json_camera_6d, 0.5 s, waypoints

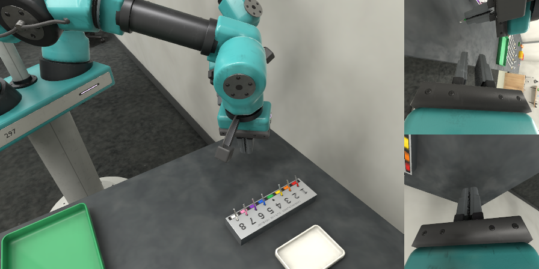R 96 19 591, 18 64 74, -95 -8 30, 2. L 63 -80 656, -3 94 -34, -67 -27 -69, 17. Camera 467, -6 -77 -64
{"right": {"position": [0.096, 0.019, 0.591], "rotation": [-0.248, 0.761, -0.600, -0.952, -0.076, 0.297], "gripper": 0.002}, "left": {"position": [0.063, -0.080, 0.656], "rotation": [0.739, -0.205, -0.641, -0.672, -0.273, -0.688], "gripper": 0.017}}

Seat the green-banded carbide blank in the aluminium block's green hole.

{"right": {"position": [0.066, 0.033, 0.532], "rotation": [-0.062, 0.923, -0.380, -0.943, 0.071, 0.326], "gripper": 0.000}, "left": {"position": [0.080, -0.042, 0.558], "rotation": [0.740, -0.208, -0.640, -0.672, -0.273, -0.688], "gripper": 0.017}}
